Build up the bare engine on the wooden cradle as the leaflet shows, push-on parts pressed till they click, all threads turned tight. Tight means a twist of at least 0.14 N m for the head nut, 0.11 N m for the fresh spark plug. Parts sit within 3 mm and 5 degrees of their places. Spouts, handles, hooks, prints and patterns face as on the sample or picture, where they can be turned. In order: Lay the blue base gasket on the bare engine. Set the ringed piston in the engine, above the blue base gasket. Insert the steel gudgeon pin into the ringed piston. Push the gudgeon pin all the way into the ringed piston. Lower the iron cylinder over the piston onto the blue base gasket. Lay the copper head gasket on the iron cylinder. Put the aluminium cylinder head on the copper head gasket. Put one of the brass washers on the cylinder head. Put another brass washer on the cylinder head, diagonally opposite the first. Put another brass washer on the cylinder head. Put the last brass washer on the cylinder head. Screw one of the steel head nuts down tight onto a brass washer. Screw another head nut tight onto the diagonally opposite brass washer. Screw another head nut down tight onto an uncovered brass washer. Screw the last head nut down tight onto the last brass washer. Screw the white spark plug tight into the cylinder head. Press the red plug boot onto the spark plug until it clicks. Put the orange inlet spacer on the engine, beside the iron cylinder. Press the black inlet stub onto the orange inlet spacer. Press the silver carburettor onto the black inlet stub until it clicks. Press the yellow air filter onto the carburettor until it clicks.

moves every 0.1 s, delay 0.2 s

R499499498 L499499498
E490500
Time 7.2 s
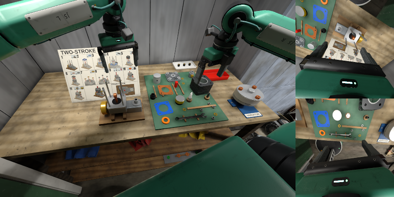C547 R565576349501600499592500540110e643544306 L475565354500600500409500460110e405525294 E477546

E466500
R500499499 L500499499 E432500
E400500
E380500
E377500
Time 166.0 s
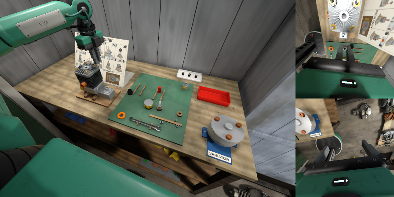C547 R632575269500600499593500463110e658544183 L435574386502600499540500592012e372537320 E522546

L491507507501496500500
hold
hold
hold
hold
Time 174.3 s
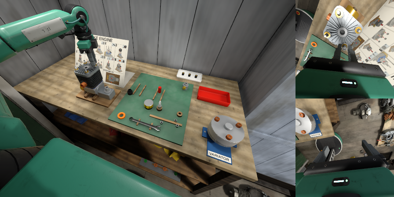C547 R632576269500600499593500463110e658544183 L429583392501600500487500599022e371540320 E522546

hold
hold
hold
hold
hold
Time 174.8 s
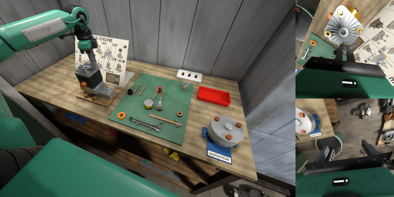C547 R632575269500600499593500463110e658544183 L429583392501600499484501599012e371540320 E522546

L499499499500523500500e501497500
L499499499500545499500
L500499500501555499500
L500499500501556499500
L500499499501556499500e501499501
L500499499501556499500
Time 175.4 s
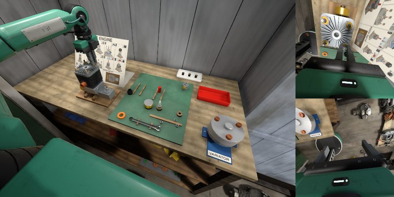C547 R632575269500600499593500463110e658544183 L429583392501600499552500585012e371540320 E522546

L500499499500556499500
L499499499500557499500
L500499499501557499500
L500499499501556499500e501499501
L500499499500556499500
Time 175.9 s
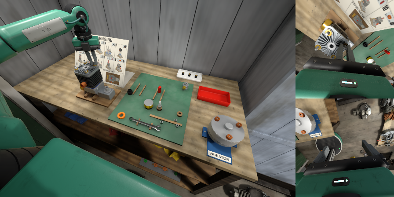C547 R632575269500600499593500463110e658544183 L429583392501600499600499501012e371541320 E522546

L500499499500556499500
L500499499500556499500
L499499499500556499500e500500500
L499499499500556498500
L499499499500556499500
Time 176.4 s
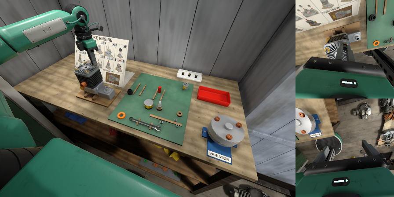C547 R632575269500600499593500463110e658544183 L429583392500600499562499422012e371542321 E522546

L499499499500557499500
L500499500500557499500e501499501
L500499500500556499500
L500499500500556499500
L499499500500556499500
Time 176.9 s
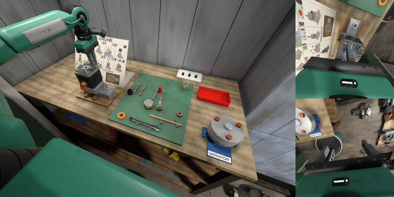C547 R632576269500600499593500463110e658544183 L429583392501600499458500409012e371542321 E522546

L499499499500556499500e500500500
L499499499500556499500
L500499500501556499500
L500499500501556499500
L500499500500553499510e502499502
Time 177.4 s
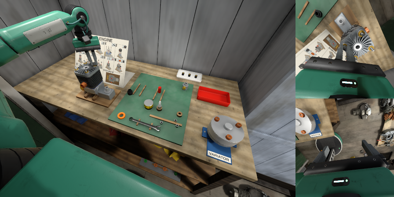C547 R632576269500600499593500463110e658544183 L429583392501600499403501477012e371543321 E522546

L500499500500534499500
L500499499501514499500
hold
L499499498500496500500
L500499499500477500500
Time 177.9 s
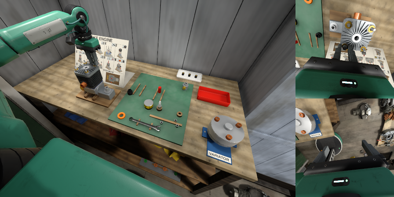C547 R632576269500600499593500463110e658544183 L429583392502600500407502537022e371543320 E522546

L500499499500457501500
L500499499499446501500
L500499499499444500500e502496501
L500499499500444500500
L499499499500444500500
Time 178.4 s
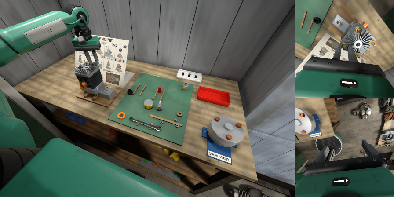C547 R632576269500600499593500463110e658544183 L429583392501600499403501478022e371543321 E522546

L499499499500444500500
L499499499500444500500e501497501
L500499499500444501500
L500499499500444501500
L500500499500444500500
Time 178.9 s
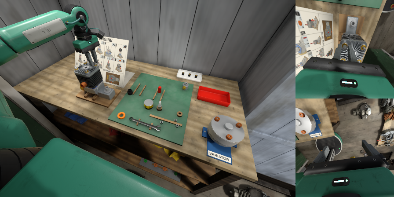C547 R632575269500600499593500463110e658544183 L429583392501600500467500406022e371543320 E522546

L500499499500443500500e501497500
L500499499500443500500
L500498499500444500500
L500499499499444500500
L499499499499444500500e501498501
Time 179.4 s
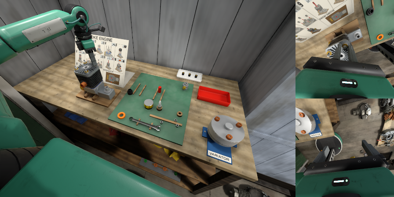C547 R632575269500600499593500463110e658544183 L429583392501600500570499428022e371541320 E522546

L499499499500444501500
L500499498500444501500
L500500498500444500500e501496500
L500499499500444500500
L500498499500444500500
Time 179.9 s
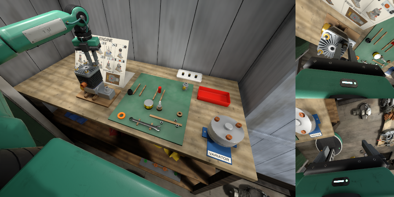C547 R632576269500600499593500463110e658544183 L429583392501600499598499520022e371541320 E522546

L500499499499444501500
L499499499499444501500
L499499499500444500500e501498501
L500499499500443500500
L500499499500447500500
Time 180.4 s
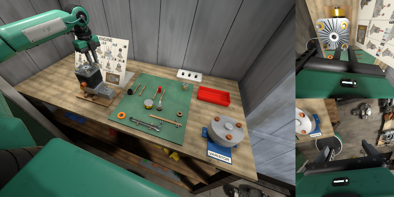C547 R632575269500600499593500463110e658544183 L429583392501600500535500594022e371540320 E522546

L500499499500466500500
L500499499500487500500
hold
L499499499500500500478
hold
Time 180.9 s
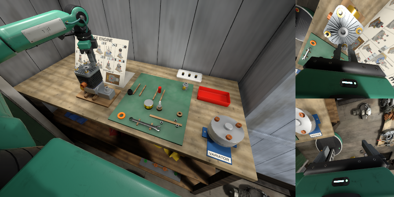C547 R632576269500600499593500463110e658544183 L429583392502600500485500599022e371541320 E522546

hold
hold
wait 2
L500499500500523500500e502497501
L500500500500545500500
L500500499500556500500
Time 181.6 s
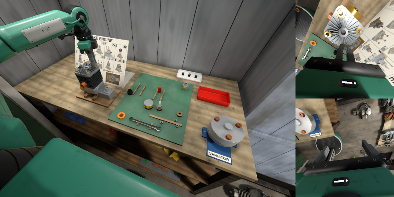C547 R632575269500600499593500463110e658544183 L429583392501600500496501600012e371540320 E522546

L500500499501556500500
L500500499501556499500e501498501
L500500499500556499500
L500500499500557499500
L500500499500557499500
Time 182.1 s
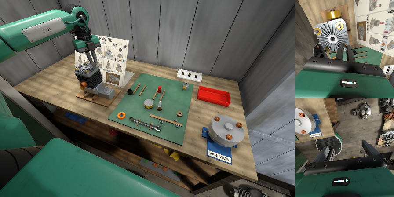C547 R632575269500600499593500463110e658544183 L429583392501600499582499558012e371540320 E522546

L500500499501556499500
L500500499501556499500
L500500499500556499500e501499501
L499500499500556499500
L499500499500556499500
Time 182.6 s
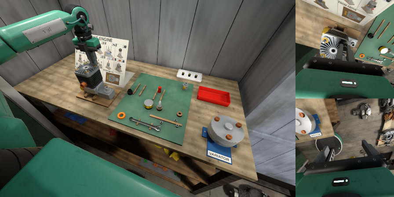C547 R632575269500600499593500463110e658544183 L429583392501600499592499461012e371541321 E522546

L499500499500556499500
L499500499500556499500e501500501
L499500499500556499500
L499500499500556499500
L499500499500556499500
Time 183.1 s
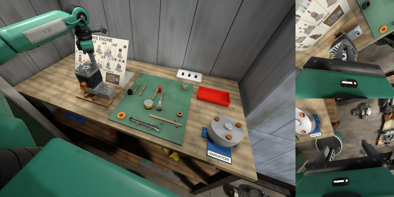C547 R632576269500600499593500463110e658544183 L429583392500600500517499401012e371542321 E522546

L499500500500556499500e501499501
L499500500500556499500
L499500500500556499500
L499500500500556499500
L499500500500556499500e501500501
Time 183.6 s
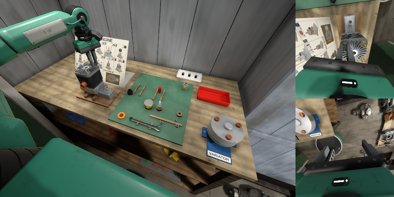C547 R632576269500600499593500463110e658544183 L429583392501600500426500433012e371543321 E522546

L499500500500556499500
L499500500500556499500
L499500500500553499510
L500500500500534499500
L500500500501513499500
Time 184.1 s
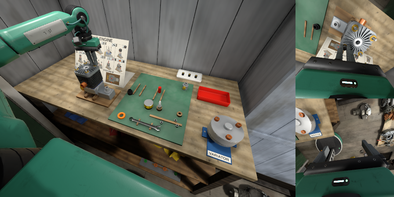C547 R632576269500600499593500463110e658544183 L429583392501600499403501525012e371544321 E522546

hold
L500500500500500499500
hold
L500498499500496500500
L500498498500477500500e501495500
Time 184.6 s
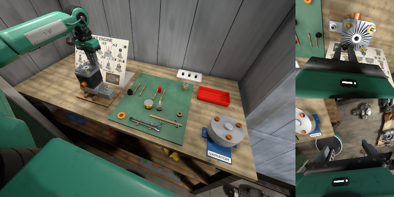C547 R632576269500600499593500463110e658544183 L429584392502600499407502537022e371544321 E522546

L500499498500457500500
L499499499500446501500
L499499500500444501500
L500499499500444500500
L500499499500444500500e501496500
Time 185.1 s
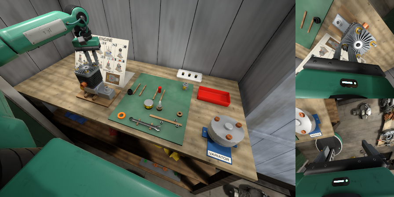C547 R632575269500600499593500463110e658544183 L429583392501600500403501477022e371543321 E522546

L500499499500444500500
L500498499500444500500
L500499499499444500500
L499500499499444500500
L499500499500444501500e502496502
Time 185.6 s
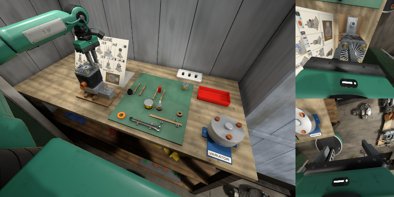C547 R632575269500600499593500463110e658544183 L429583392501600500467500406022e371542320 E522546

L499499499500444501500
L500498499500444500500
L500499499500444500500
L500499499500444500500e501497500
L500499499500444501500
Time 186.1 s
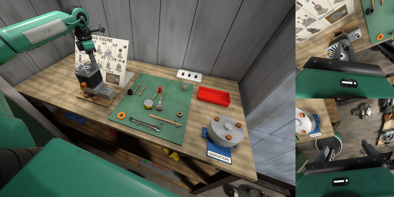C547 R632576269500600499593500463110e658544183 L429584392502600499562499422022e371542321 E522546

L500499498500443501500
L500499498500443500500
L500499499500444500500e501496500
L499499499499444500500
L500499499499444500500
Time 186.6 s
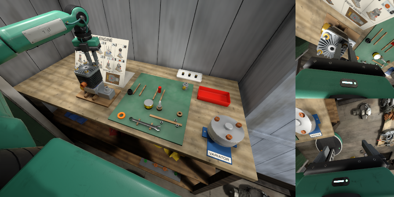C547 R632575269500600499593500463110e658544183 L429583392502600500599498511022e371541320 E522546

L500499499500444501500
L500499499500444501500
L499499499500444500500e501495500
L499499499500444500500
L500498499500447500500
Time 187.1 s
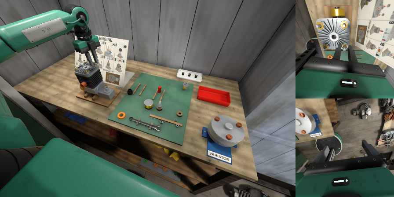C547 R632575269500600499593500463110e658544183 L429583392501600500535500594022e371540320 E522546

L500500499499466500500
L500500499499487500500
L500499499500498500500
L500499499500500500478
hold
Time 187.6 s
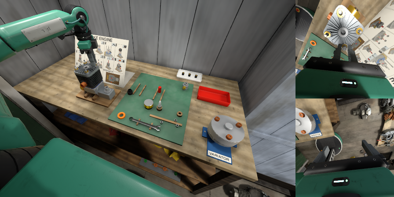C547 R632575269500600499593500463110e658544183 L429583392502600499485501599022e371540320 E522546

hold
hold
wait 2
L499499499501522500500
L499499499501545500500
L499499499501556500500
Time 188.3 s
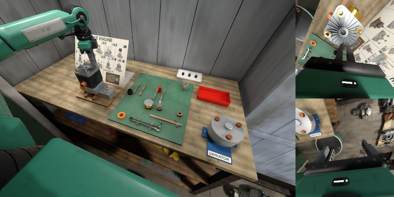C547 R632575269500600499593500463110e658544183 L429583392502600499485501599012e371540320 E522546

L499499500501556500500e501499501
L500499500501556499500
L500499500501556499500
L500499500500556499500
L499499499500556499500e501499501
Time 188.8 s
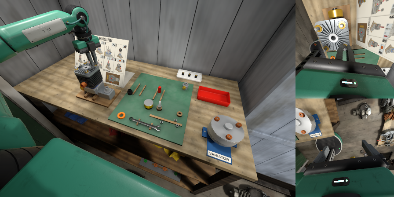C547 R632575269500600499593500463110e658544183 L429583392501600499569500573012e371540320 E522546

L499499499501556499500
L499499499501556499500
L500499499501556499500
L500499500501556499500e501500501
L500499500500556499500
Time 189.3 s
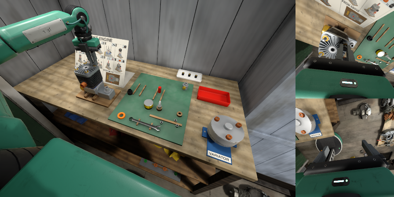C547 R632576269500600499593500463110e658544183 L429583392501600499596499471012e371542320 E522546

L500499500500556499500
L500499500500556499500
L499499499500556498500e500500500
L499499499500556498500
L499499499500556499500
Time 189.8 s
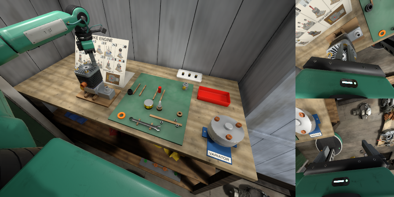C547 R632575269500600499593500463110e658544183 L429583392500600499527499404012e371542321 E522546

L500499499500556499500
L500499500500556499500e501499501
L500499500500556499500
L500499500500556499500
L500499499500557499500
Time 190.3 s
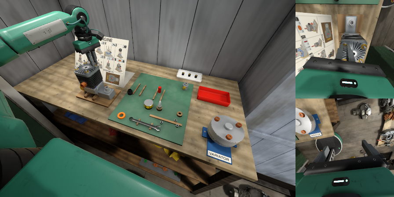C547 R632575269500600499593500463110e658544183 L429584392501600499433500426012e371543321 E522546

L500499499501557499500e500500500
L500499499501556499500
L500499499500552499510
L500499499500534499500
hold
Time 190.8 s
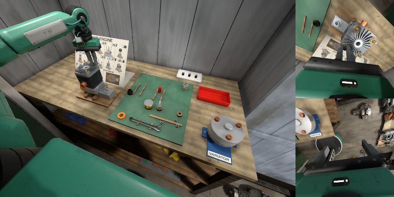C547 R632576269500600499593500463110e658544183 L429584392501600499401501516014e371544321 E522546

L499500499
L499500499500496500500
L500499499500478500500
L500499499500457500500e501495500
L500499499500446501500
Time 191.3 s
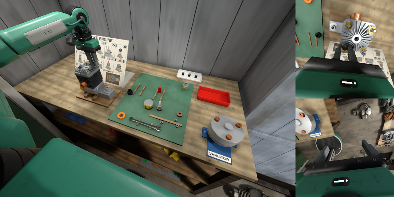C547 R632576269500600499593500463110e658544183 L429584392501600499405502532022e371544321 E522546

L500498499500444501500
L500499499500444500500
L499500499500444500500
L499499499500444500500e501498501
L500499499500444500500
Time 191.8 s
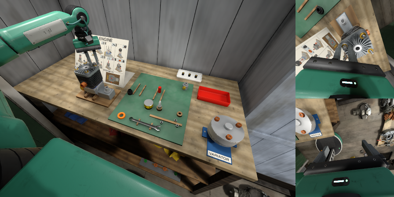C547 R632575269500600499593500463110e658544183 L429584392501600500420501441022e371543321 E522546

L500498499500444500500
L500500499499444500500e502496501
L500499499500444500500
L500499499500444501500
L499499499500443501500
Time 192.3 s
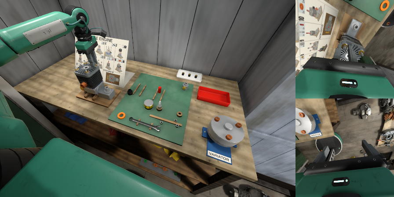C547 R632576269500600499593500463110e658544183 L429584392502600499497499400022e371542320 E522546

L499499499499443500500
L499499499500444500500e501498501
L500499499500444500500
L500499499500444500500
L500499498499444500500e501496500
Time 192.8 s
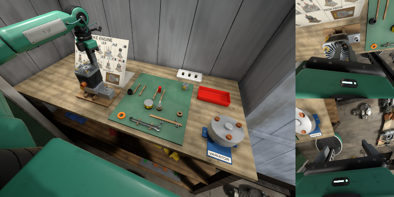C547 R632575269500600499593500463110e658544183 L429584392501600500588499453022e371542320 E522546

L500499499499444501500
L500498499500444501500
L500499499500444501500
L499499499500444500500
L499500499500444500500e501496500
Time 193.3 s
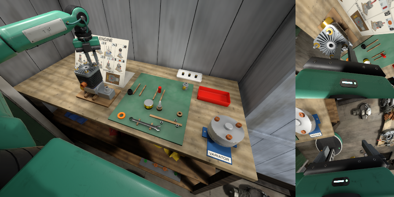C547 R632575269500600499593500463110e658544183 L429584392501600500587499549022e371541320 E522546

L499500499500444500500
L500498499499444500500
L500499499499447500500
L500499499500466501500
L500499499500487501500
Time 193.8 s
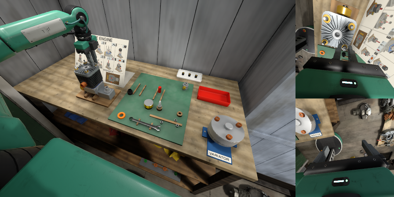C547 R632575269500600499593500463110e658544183 L429583392502600499505501600022e371540320 E522546

L500499499500498500500
L500499499500500500478
hold
hold
hold
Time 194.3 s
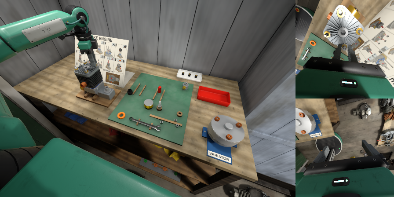C547 R632575269500600499593500463110e658544183 L429584392501600499485501599020e371540320 E522546

hold
hold
L500499499500522499500
L500499499500544499500
L500499499500555499500e501499501
L500499499501555499500
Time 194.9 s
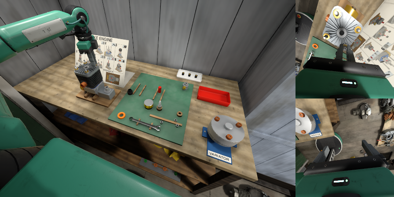C547 R632575269500600499593500463110e658544183 L429584392501600499505501600012e371540320 E522546

L500499499501555499500
L500499499500556500500
L500499499500556500500e501499501
L500499499501555499500
L500499499501555499500
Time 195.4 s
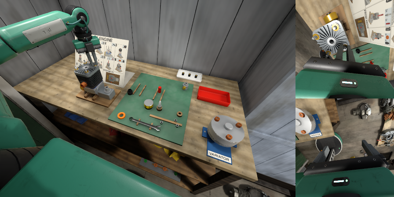C547 R632575269500600499593500463110e658544183 L429584392501600499586499550012e371541320 E522546

L500499499500556499500
L500499499500556499500e501500501
L500499499500555499500
L500499499500555499500
L499499499500556499500
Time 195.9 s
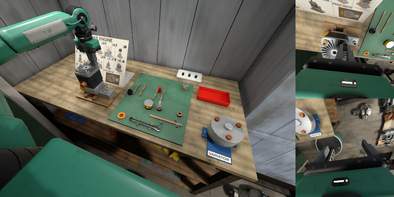C547 R632576269500600499593500463110e658544183 L429584392501600499589499455012e371542321 E522546

L499499499500556499500e500500500
L499499499500555498500
L499499499500555498500
L499499499500556499500
L499499499500556499500e501497500
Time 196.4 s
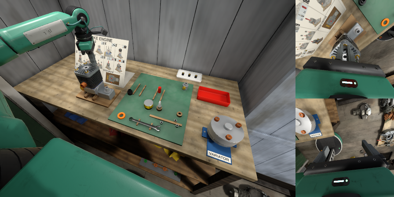C547 R632576269500600499593500463110e658544183 L429584392501600500501500400012e371543320 E522546

L499499500500555499500
L499499500501555499500
L499499500501554499500
L499499500501545500500
L499499500501535500500
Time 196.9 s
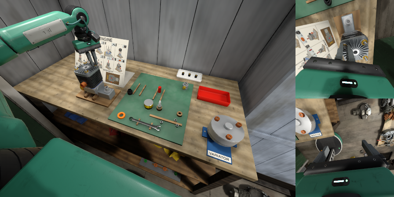C547 R632575269500600499593500463110e658544183 L429584392501600499423501436012e371542321 E522546

L500499500501530500500
L499499500501530500500
L499499500501530499500e501497501
L499499500501528499500
L500499500501518500500
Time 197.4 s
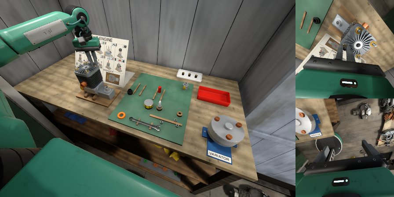C547 R632575269500600499593500463110e658544183 L429584392501600499400501498012e371543321 E522546

L500499500500508500500
hold
hold
L500499500501501500510
hold
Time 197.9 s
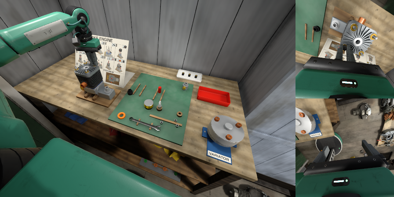C547 R632576269500600499593500463110e658544183 L429584392501600499401501514012e371543321 E522546

hold
L499499499500500499500
L499499498500496499500
L500499498500477500500
L500499499500456501500
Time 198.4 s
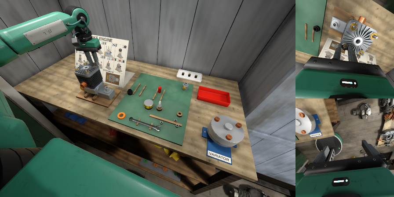C547 R632576269500600499593500463110e658544183 L429584392502600500401502512022e371543320 E522546

L500499499499444501500
L500499499499442500500e501496500
L500499499500442500500
L499499499500442500500
L500500499500442500500
